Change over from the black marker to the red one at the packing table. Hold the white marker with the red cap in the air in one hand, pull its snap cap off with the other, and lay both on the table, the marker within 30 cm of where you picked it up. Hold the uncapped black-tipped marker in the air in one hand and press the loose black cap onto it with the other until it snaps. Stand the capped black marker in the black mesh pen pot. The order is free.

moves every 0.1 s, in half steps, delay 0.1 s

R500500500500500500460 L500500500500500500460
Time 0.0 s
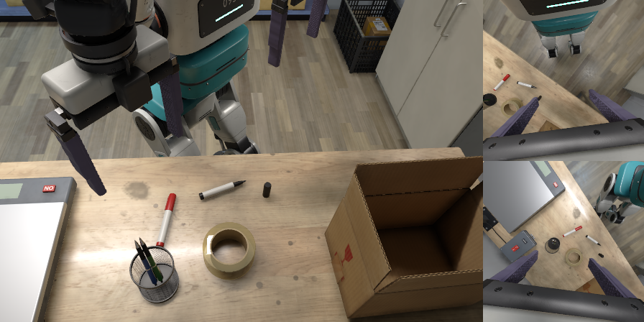C553 R467604325500600500565500576128e470551399 L532614409500600500565500576128e557561478

R499510502500506500460 L494498492496506501460
R497524505498514499460 L486494482489514501460
R494554513498528499500 L472508466481528503500
R493586519496542499460e538510529 L458536449470542502460
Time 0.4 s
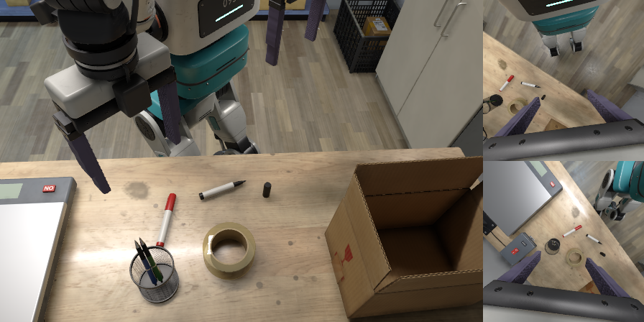C553 R466608326500600499571500570103e472551400 L529614406499600494571505570109e557562478

R492612521496550499460e544516528 L451560437464550503460
R492622521496552499471e546524521 L445572434462552504464
R490626520494552498500e547532510 L441578433461552506500
R490626522494552498500e545534502 L443580435463552507500
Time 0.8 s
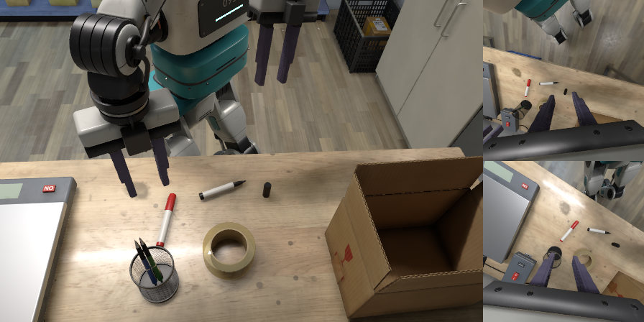C553 R465633330501600496592501539044e481554405 L518627392490595470591521536044e564568476

R490624522496550499500e535530493 L444578439464550505500
R491622518496546499500e526528482 L445578442465548505500
R491610516496538499500e523528477 L451570450470540504500
R494592513498530499500e519528476 L463558461477530502500
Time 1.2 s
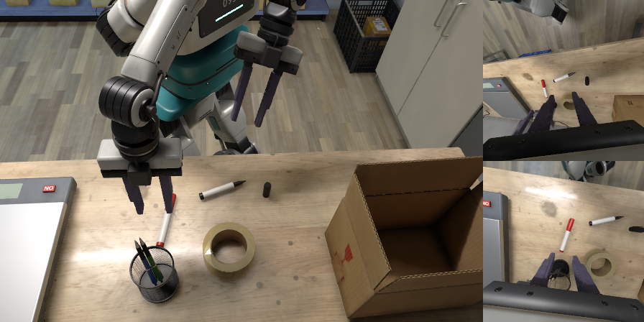C553 R462660335499600493600501503044e489561403 L506644379472584454596529494044e570581470

R498568508498520499500 L472542472485520502500
R499546504499510498500 L484528481491510502500
R499526502501504498500 L494514490496504501500
R499510502500502500500 L497504497498502499500
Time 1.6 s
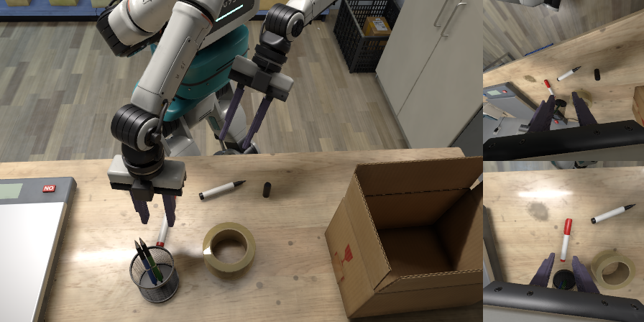C553 R462674336499600492599500490044e492566399 L501653374464579450593529479044e572591466

hold
hold
R500502500
R501522498
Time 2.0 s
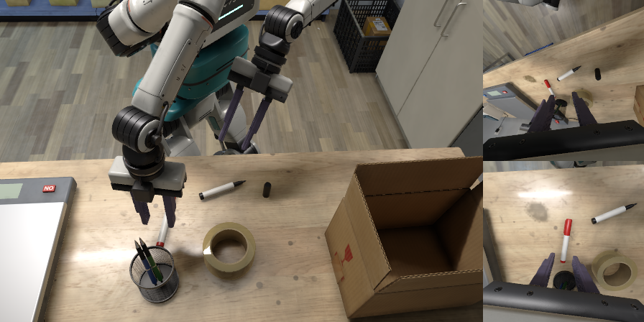C553 R462674336499600492599500489044e492567398 L500653374464579450593528478044e572591465

R502542499
R502548499
R500546500
R500536500e496508478
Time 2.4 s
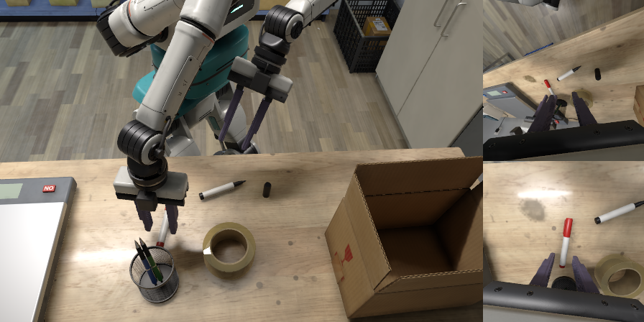C553 R462683336499600492599500489044e493570394 L500653374464579450593528478044e572591465

R500526500
R501512498
hold
R500500500
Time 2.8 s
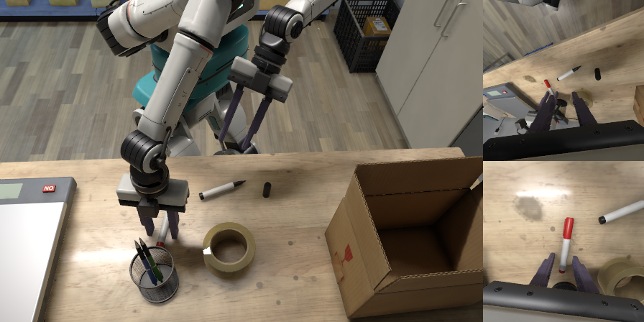C553 R462688336499600492599500489044e492572390 L500653374464579450593528478044e572591465

hold
R500500500500498500460
R500500500500498500460
R500500500500500500460
hold
R500500500500500500460
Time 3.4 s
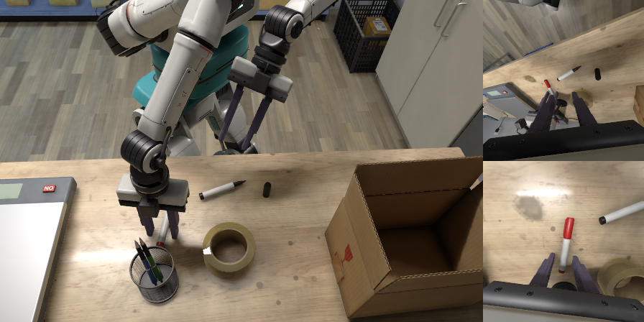C553 R462688336499600492599500490041e492572390 L500653374464579450593528478044e572591465

hold
R500496500
R504482501501500498500 L501502498
R512464503500502494500 L499502496
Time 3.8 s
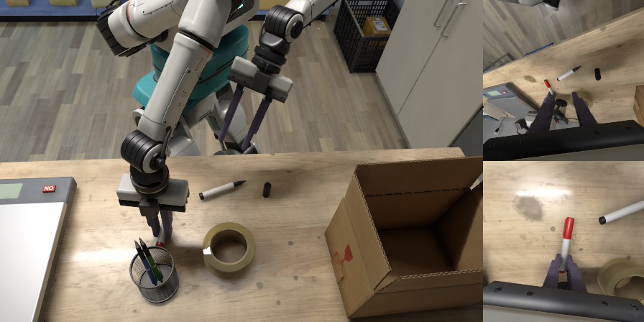C553 R462688336499600492599500490016e492571391 L500653374464579450593528478044e572591465

R533444507496504482500 L495506488
R556434509495508472500 L491512481
R575440514494510461500e457444536 L488518474
R585452515493510457500e449446528 L488520468
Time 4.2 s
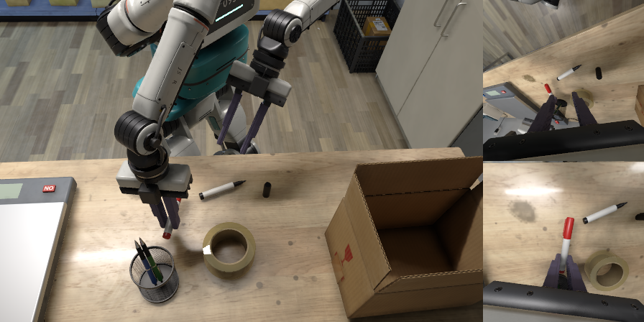C553 R469677337511599489598487487016e489564397 L499654371464579450593528478044e570593463

R577466514494508459500 L487518470
R563478511495506465500 L490516475
R544488508496506476500 L493516480
R526492505497504487500 L493514486
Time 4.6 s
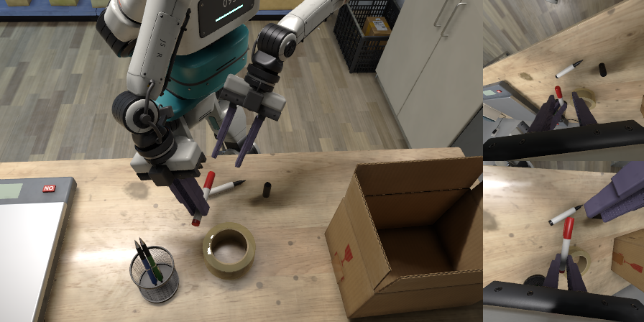C553 R486668340538591482589459482016e480555402 L497658365464579450593528478044e566596458

R514496502500500494500 L496506493
hold
hold
L500500500
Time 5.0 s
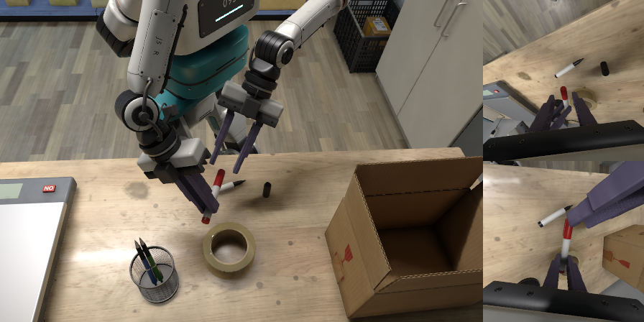C553 R489667340544588481586453481016e478554402 L496660363464579450593528478044e565597456

hold
hold
L496510493
L491522487
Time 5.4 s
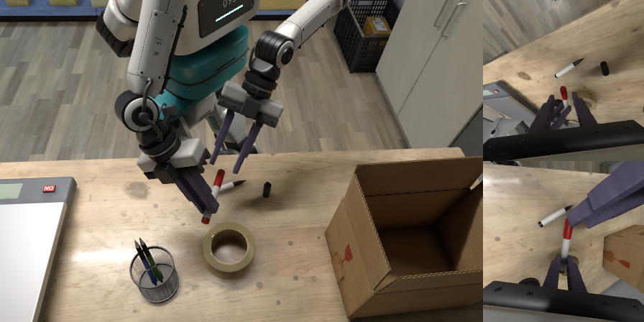C553 R489668340544588481586453481016e478554402 L496660363464579450593528478044e565597456

L488526484
L490524485
L493520488
L494514492
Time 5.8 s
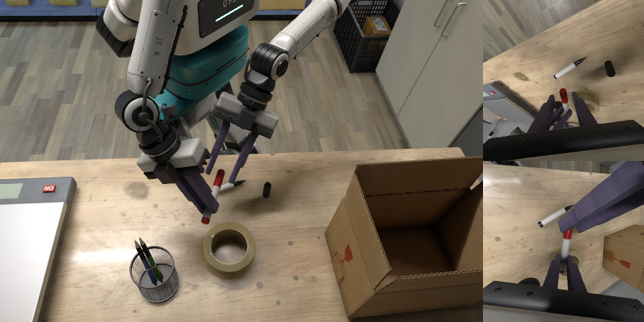C553 R489668340544588481586453481016e478554402 L493666359464579450593528478044e562601453

L497506495
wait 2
L500500500500500500460
L500500500500500500460
L500500500500500500460
hold
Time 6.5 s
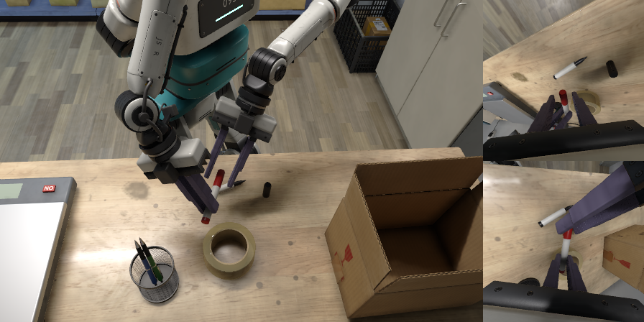C553 R489668340544588481586453481016e478554402 L493667358464579450593528478044e561602452

L500498500500500500466
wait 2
R500500500
hold
L500500500
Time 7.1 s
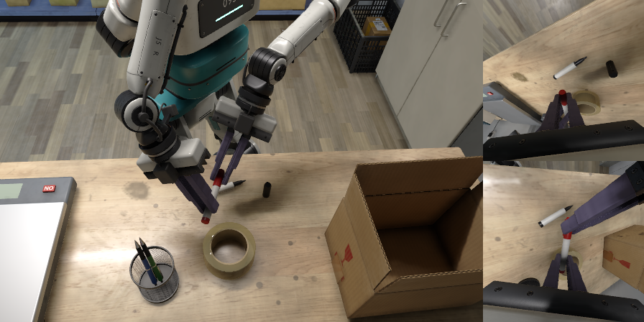C553 R489667340544588481586453481016e478554402 L493667358465579450593528478017e561602452

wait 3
R498500491 L501500511e506488508
R496500484 L504500522
R493500471 L506500531
R497502474498502499500 L510500534
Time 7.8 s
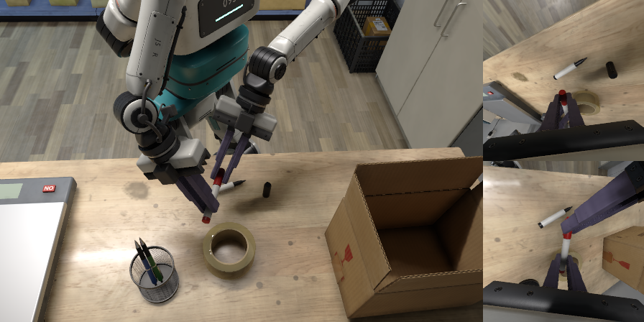C553 R489667339544588481586453481016e478554401 L493667360464579449593528478017e562600453

R496500478 L507500529
R495498480 L505502526
R494498482 L506502524
R496500484 L505500520
